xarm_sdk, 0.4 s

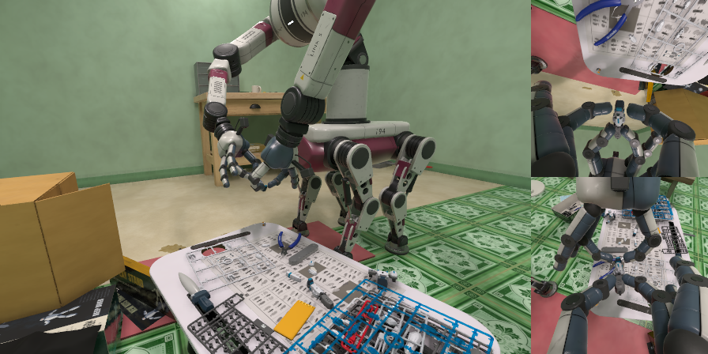R 548 234 447, -22 72 -66, 92 38 11, 6, tips 0 -13 144, 23 78 145, 0 11 146, -23 78 145. L 531 279 419, 20 -46 -86, 94 34 3, 18, tips 0 19 129, 23 -95 135, 0 -17 131, -23 -96 134. Camera 788 868 608, -39 -89 -24, -91 41 -3
right.set_servo_cartesian([547.8, 234.0, 447.1, 170.2, -48.2, 119.7])
right.set_gripper_position(43)
right.move_thumb(0.0, -13.2, 144.1)
right.move_index(23.0, 77.5, 144.6)
right.move_middle(0.0, 10.8, 146.0)
right.move_ring(-23.0, 77.5, 145.0)
left.set_servo_cartesian([530.7, 279.2, 418.7, 178.0, 30.1, 108.9])
left.set_gripper_position(122)
left.move_thumb(0.0, 18.6, 128.5)
left.move_index(23.0, -95.2, 135.2)
left.move_middle(0.0, -17.2, 131.0)
left.move_ring(-23.0, -96.1, 134.2)

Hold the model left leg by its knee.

right.set_servo_cartesian([547.7, 234.2, 447.2, 170.2, -48.2, 119.7])
right.set_gripper_position(0)
right.move_thumb(0.0, 4.7, 135.1)
right.move_index(23.0, 77.4, 144.6)
right.move_middle(0.0, -18.2, 129.9)
left.set_servo_cartesian([532.3, 273.1, 427.3, 176.5, 30.3, 109.6])
left.set_gripper_position(124)
left.move_thumb(0.0, 18.4, 128.7)
left.move_index(23.0, -102.2, 129.2)
left.move_middle(0.0, -17.4, 130.9)
left.move_ring(-23.0, -102.1, 129.2)
